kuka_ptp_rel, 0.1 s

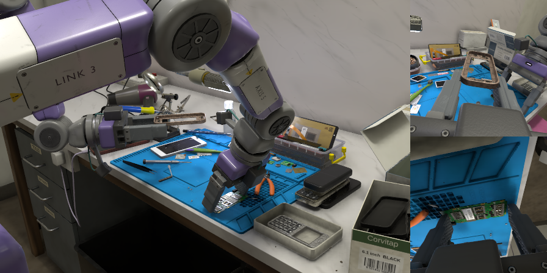R joints 10 67 8 71 1 43 82, 563 -83 22, 0 47 -88, -100 0 0, 80. L joints 9 62 -10 115 -54 -82 -7, 539 79 136, 77 -64 0, -64 -77 0, 47. Torso joints 206. Camera 28 -642 463, 61 70 -37, 74 -67 -5

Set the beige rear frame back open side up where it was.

R: PTP_REL {A1 -0.38, A2 -1.40, A3 0.03, A4 0.64, A5 0.01, A6 0.88, A7 0.10}
L: PTP_REL {A1 0.00, A2 -0.03, A3 0.00, A4 0.07, A5 -0.01, A6 -0.04, A7 -0.04}
L: GRIP(36.6)
